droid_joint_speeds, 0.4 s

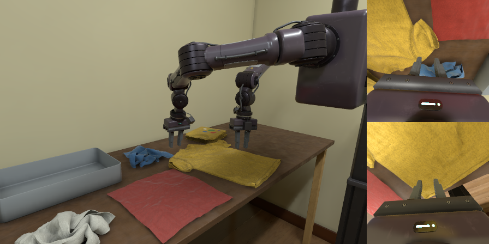R joints 92 1 -116 99 -60 0 35, 349 61 916, -4 6 -100, -48 -88 -4, 30. L joints 78 44 -96 79 -66 -9 114, 566 259 911, 14 -3 -99, 17 98 0, 32. Torso joints 821. Base. Camera -195 935 1271, 70 -67 -25, -69 -73 2

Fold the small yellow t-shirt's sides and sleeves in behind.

[-0.03, -0.42, -0.05, 0.00, -0.01, -0.07, -0.26, 0.73, 0.01, 0.04, 0.01, 0.04, -0.07, 0.02, 0.01, 0.68, -0.002, 0.000, 0.000, 0.000]
